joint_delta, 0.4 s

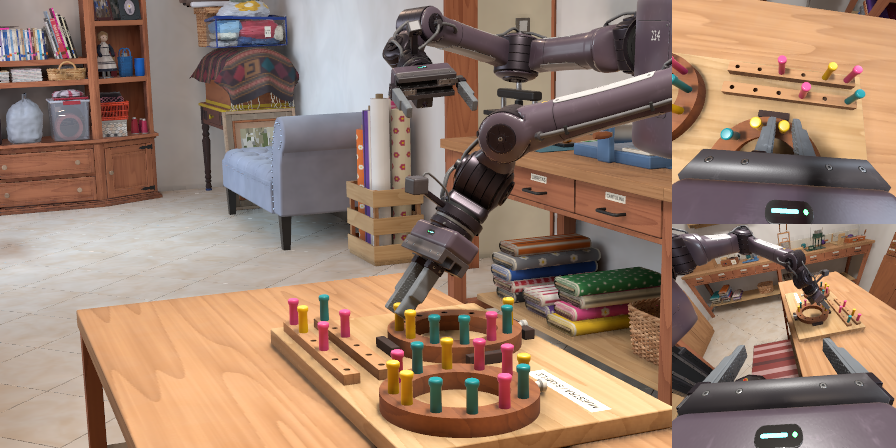R joints 79 54 -67 95 -63 50 -129, 459 -78 1149, -20 89 -40, 98 19 -5, 110. L joints 84 67 -101 95 -45 -30 -52, 586 399 920, 59 21 -78, 33 -94 0, 22. Torso joints 737. Camera 732 1787 1303, -4 -98 -19, -100 5 -3

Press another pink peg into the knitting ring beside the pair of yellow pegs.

R500499499498500500499500 L558483501480443534509506
